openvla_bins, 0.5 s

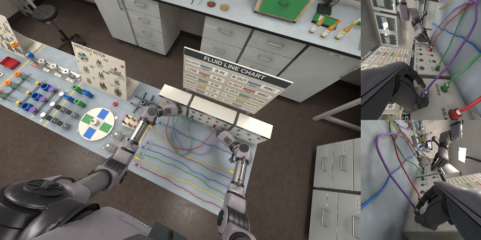R 270 85 897, 16 -34 92, -86 -51 -4, 1, tips 14 36 124, 21 59 125, 5 45 63, -12 43 56, -28 40 51. L -21 -76 886, 34 -37 87, -94 -16 30, 11, tips 15 -28 124, 22 -64 126, 5 -44 74, -11 -40 66, -27 -38 59. Base. Camera 925, 0 -36 -93

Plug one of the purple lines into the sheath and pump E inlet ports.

130 123 130 128 128 128 0 128 128 128 128 128 128 128 128 128 128 128 128 128 128 128 128 128 128 128 128 128 28 128 128 128 128 128 128 128 128 128 128 128 128 128 128 128 128 128 128
